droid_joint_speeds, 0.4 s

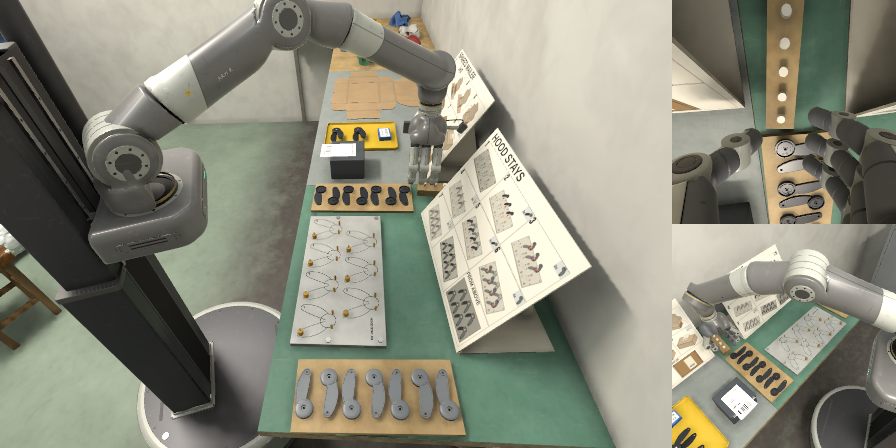R joints -17 61 -15 61 -10 74 99, 753 93 876, -4 -8 -100, -43 -90 9, 47, tips 0 -36 176, 30 34 178, 0 34 178, -30 34 178. Torso joints 771. Base. Camera 307 -674 1485, 16 71 -68, 96 -27 -6

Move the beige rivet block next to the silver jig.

[0.01, 0.06, 0.01, -0.03, 0.02, -0.04, 0.01, 0.69, 0.000, 0.000, 0.000, 0.000, 0.000, 0.000, 0.000, 0.000, 0.000, 0.000, 0.000, 0.000, 0.000, 0.000, 0.000, 0.000]
